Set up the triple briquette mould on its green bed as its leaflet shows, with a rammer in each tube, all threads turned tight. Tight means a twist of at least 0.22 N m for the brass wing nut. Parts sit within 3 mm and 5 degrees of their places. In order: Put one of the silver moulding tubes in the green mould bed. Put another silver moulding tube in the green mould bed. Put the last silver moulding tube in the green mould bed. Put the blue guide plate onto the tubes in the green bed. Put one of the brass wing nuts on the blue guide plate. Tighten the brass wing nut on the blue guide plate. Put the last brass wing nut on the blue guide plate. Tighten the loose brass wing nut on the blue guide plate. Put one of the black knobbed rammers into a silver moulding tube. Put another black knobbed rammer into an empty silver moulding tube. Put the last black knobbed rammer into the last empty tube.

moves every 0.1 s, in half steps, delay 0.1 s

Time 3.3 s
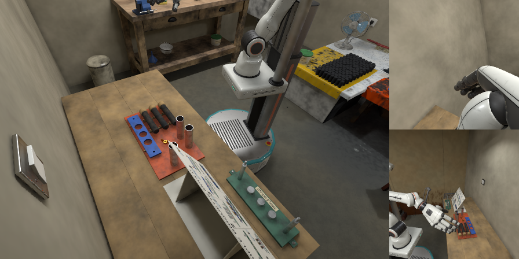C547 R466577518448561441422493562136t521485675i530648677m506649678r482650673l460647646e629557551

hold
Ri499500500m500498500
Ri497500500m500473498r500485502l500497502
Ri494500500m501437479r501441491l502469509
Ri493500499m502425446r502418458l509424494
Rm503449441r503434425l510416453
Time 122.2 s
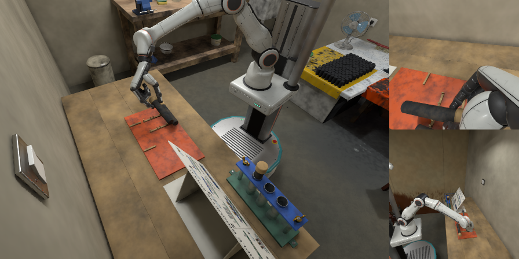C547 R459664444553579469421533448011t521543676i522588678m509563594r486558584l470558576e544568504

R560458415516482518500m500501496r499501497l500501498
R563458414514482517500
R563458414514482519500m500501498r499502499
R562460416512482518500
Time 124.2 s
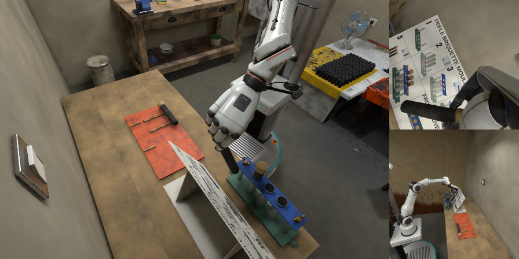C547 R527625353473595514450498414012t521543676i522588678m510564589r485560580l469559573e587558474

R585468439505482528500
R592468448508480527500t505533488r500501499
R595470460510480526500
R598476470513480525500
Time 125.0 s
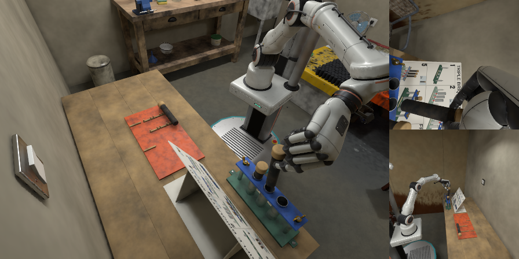C547 R564616333435574514477498403012t522543676i522588678m510564589r486561580l469559573e603565461

R498530504
hold
hold
R500498504
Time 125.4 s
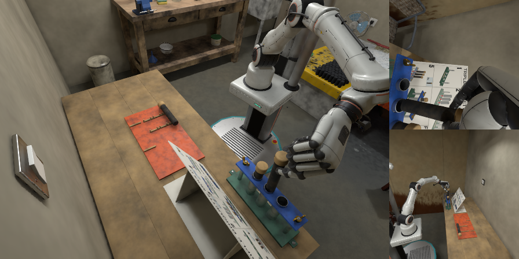C547 R565622333433573514478499402012t522543676i522588678m510564589r486561580l469559573e604566461

hold
hold
R498502504501500498500
R498508506502500496500
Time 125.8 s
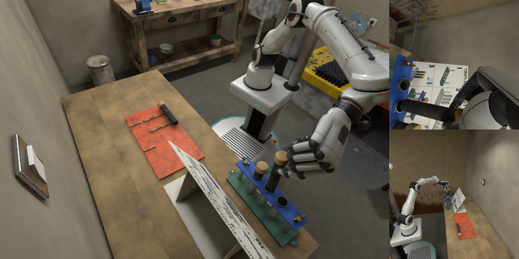C547 R566622333434573514478499402012t522543676i522588678m510564589r486561580l469559573e604565461

R498510506502500496500
R498508504
R498504504500500500500
R498502504501500503500
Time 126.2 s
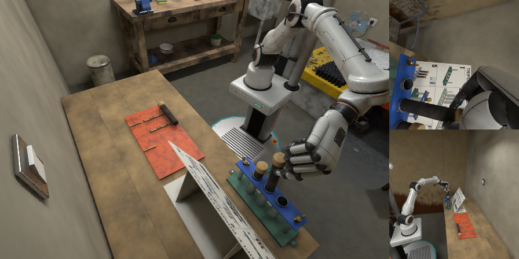C547 R565625334435574515478501402012t522543676i522588678m510564589r486561580l469559573e603566461

R506502502501500507500
R515504500502500512500
R518506499503500514500
R516504498502500512500
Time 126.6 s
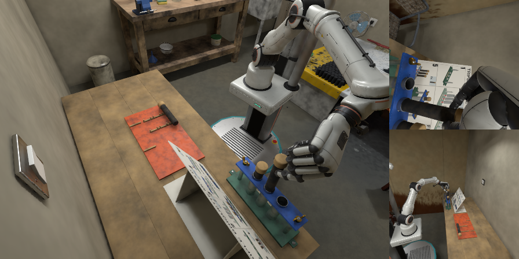C547 R567626334430570516478500402012t522543676i522588678m510564589r486561580l469559573e605567460

R511502500501500507500
hold
hold
R498496504
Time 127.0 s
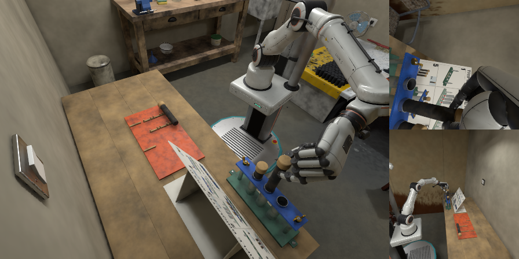C547 R568627333427567517478500402012t522543676i522588678m510564589r486561580l469559573e606568458

hold
hold
R498498504
R497498507
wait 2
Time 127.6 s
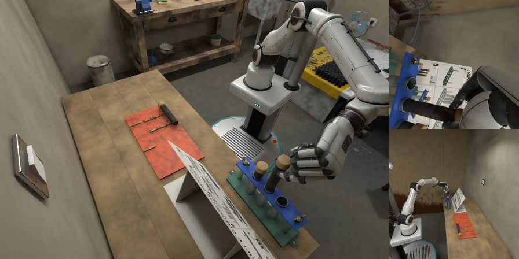C547 R568627334427567517478501402012t522543676i522588678m510564589r486561580l469559573e606568458

hold
R503520503
R506546502501500503500
R504568502
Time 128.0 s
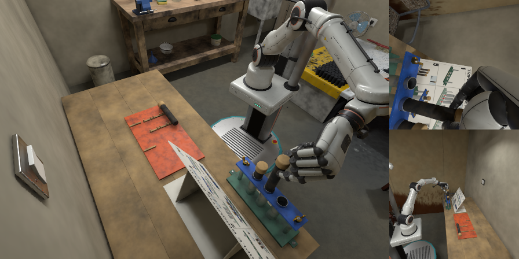C547 R568628334428567516478500402012t523543676i522588678m510564589r486561580l469559573e606568458

R501576503
R500572504
R501566503
R501546503
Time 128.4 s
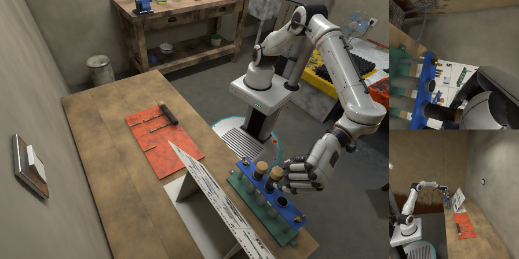C547 R568645334427566517478501402012t523543676i522588678m510564589r486561580l469559573e607571455

R500530504500500500500
R500512504
hold
hold
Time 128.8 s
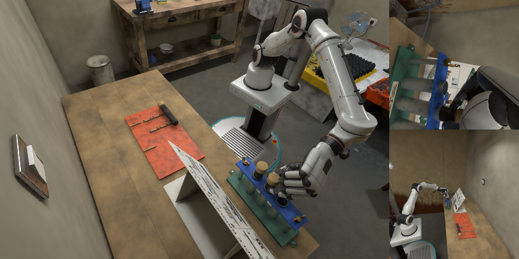C547 R569652333426566517478501402012t522543676i522588678m510564589r486561580l469559573e607573453

Rt502525492i504475491
R498500504t501508498i501491498
Rt500499500i500501500
Rt500499500i500501500
Rt500499500i500501500
R499498502t501498500i500501500
Rt501495500i500506500m500499502r500499502l500499502
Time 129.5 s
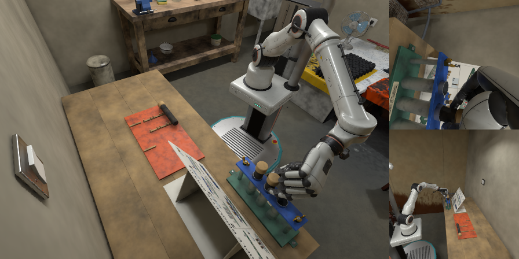C547 R569652334427566517478501402016t522540676i522591679m510564589r486561580l469559573e607573453

Rt500494500i500508499m500501505l500500504
Rt499497500i499505499m499500507r500497508l501497507
R503494503m499500508r500498506l501499504
R520476500t499499500i500501500m500499506l501497505
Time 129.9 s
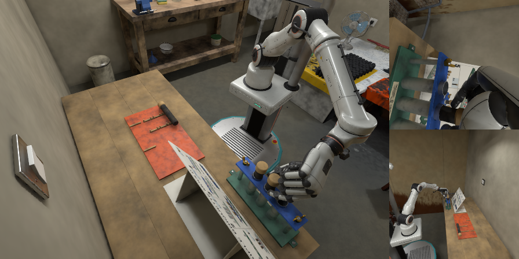C547 R568652333427566517478501402025t522535676i522598678m509564594r486559584l469558577e607573453

R537452494r500500503l501498504
R531432504497502492500m500500503l501498504
R506424522494504484500m500500503r500500503l501500503
R465432546491504475500m499500503r500500503
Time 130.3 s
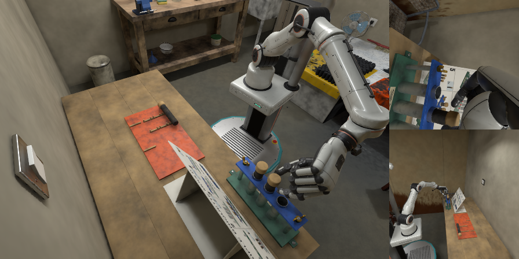C547 R574644333428567517478501403025t521534676i522599678m509563600r486558589l470555583e609571455

R435448566493506466500m500500503r500500503
R419468578494508463500
R414484583494508463500m500499502
R417500582493510465500
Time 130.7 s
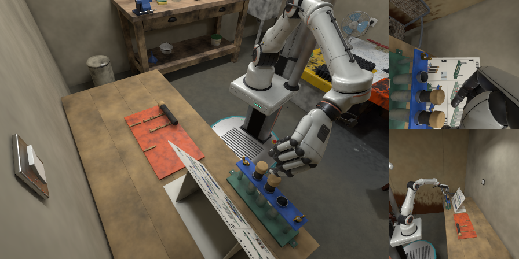C547 R563634345445582515474501403025t521534676i522599678m509563604r486558593l470555585e601559471

R420508581495510465500
R420514581496510468500
R418516580494512469500
R417518582493512471500
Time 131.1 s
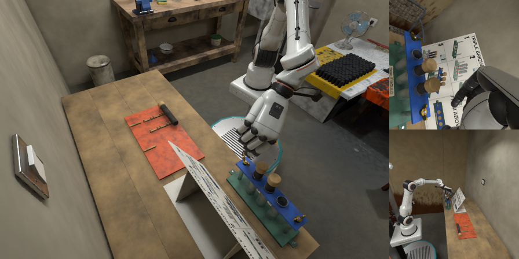C547 R547636363469594514469504405025t521534676i522599678m509562605r486558593l470555585e593552486

R421516582492512473500
R422516584491514475500
R422514586491516476500
R423514587490518478500
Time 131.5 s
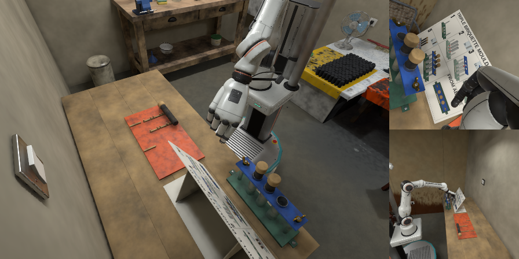C547 R530641380491599510461506408025t521534676i522599678m509562605r486558593l470555585e590550496

R423514587489518480500
R425516588488516482500
R427516588487516484500
R429518589485518485500
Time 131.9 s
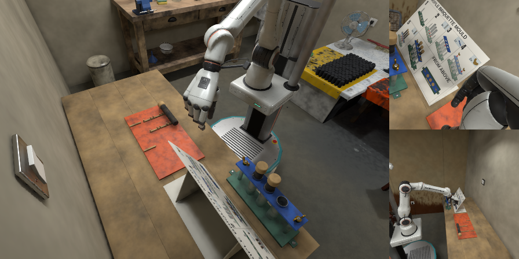C547 R514644398508600501451504413025t521534676i522599678m509562605r486558593l470555585e588549502

R431520590485518485500
R431520590484516487500
R431522590484516487500
R433524589484518487500
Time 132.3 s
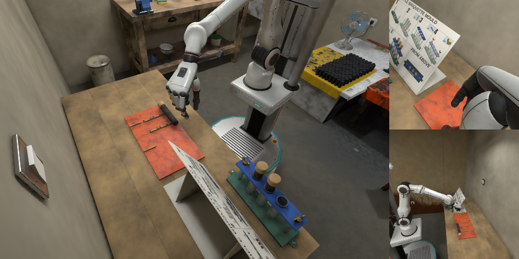C547 R499648417519597486441500420025t521534676i522599678m509562605r486558593l470555585e584549505

R435526590481518488500
R435528592479520489500
R435528592476520490500
R435530592473518491500
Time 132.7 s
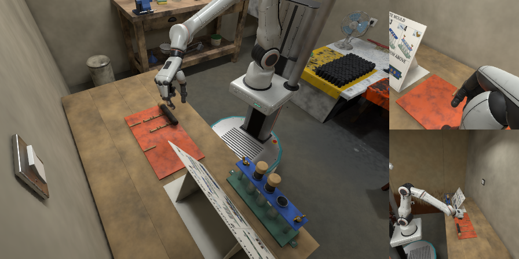C547 R484654436525591468430495429025t521534676i522599678m509562605r486558593l470555585e575551508

R438530589473518491500
R441538588473520493500
R445546583474520495500
R466556553483512499500
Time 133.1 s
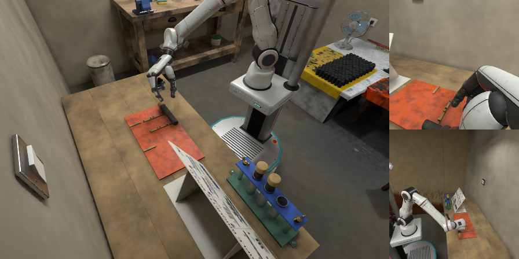C547 R470660455525581446420486442025t521534676i522599678m509562605r486558593l470555585e561556514

R489560521494506499500
R501542503
R503514497
hold
